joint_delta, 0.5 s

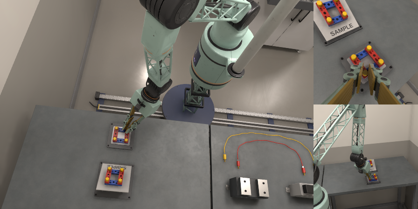R joints -47 54 138 0 -45 0, 494 506 67, 37 40 -84, 74 -68 0, 15. Torso joints 346. Base. Camera 443 903 1226, -7 -43 -90, -99 -8 12

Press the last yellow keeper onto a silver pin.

R500497501500503500485 B500500500
